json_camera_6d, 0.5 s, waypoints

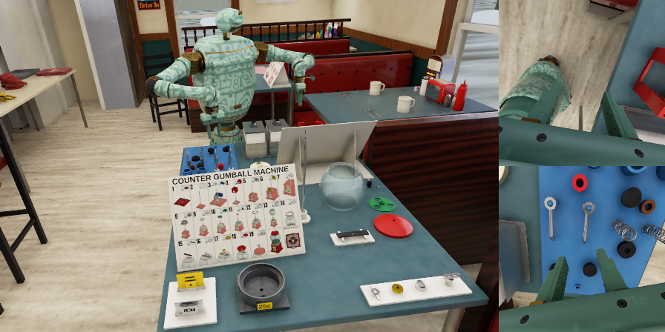R -174 -153 1689, 6 88 46, -89 25 -37, 40. L 293 -380 1995, 4 88 46, 12 46 -88, 56. Base. Camera 778, -4 -89 -46
{"right": {"position": [-0.174, -0.153, 1.689], "rotation": [0.443, 0.395, -0.805, -0.895, 0.252, -0.369], "gripper": 0.040}, "left": {"position": [0.293, -0.380, 1.995], "rotation": [0.992, -0.094, 0.084, 0.118, 0.457, -0.882], "gripper": 0.056}, "base": [0.000, 0.000, 0.000]}

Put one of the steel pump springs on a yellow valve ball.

{"right": {"position": [-0.243, -0.113, 1.669], "rotation": [0.120, 0.458, -0.881, -0.991, 0.100, -0.083], "gripper": 0.040}, "left": {"position": [0.293, -0.379, 1.995], "rotation": [0.992, -0.095, 0.084, 0.118, 0.457, -0.881], "gripper": 0.056}, "base": [0.000, 0.000, 0.000]}
